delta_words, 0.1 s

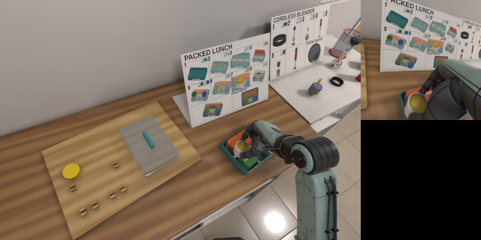R 262 603 345, -27 96 6, 18 -1 98, 26, tips 20 25 149, 20 85 150, 8 54 76, -13 52 67. Camera 1605, 6 80 59, 100 -8 0

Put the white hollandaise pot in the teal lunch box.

R right 44 away 14 cw 1 close 15t501515498i502486497m500500500r500499501
